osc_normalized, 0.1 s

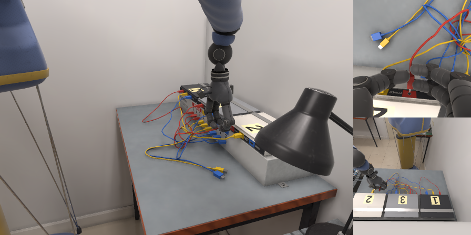R 551 -597 115, 5 -2 -100, 42 91 0, 2, tips 0 -16 159, 15 6 159, -15 12 160. Camera -112 -1038 464, 66 66 -36, 70 -71 -1

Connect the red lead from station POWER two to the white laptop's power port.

[0.018, -0.003, -0.009, -0.003, 0.007, -0.007, 1.00, 0.000, 0.000, 0.000, 0.000, 0.000, 0.000, 0.000, 0.000, 0.000]
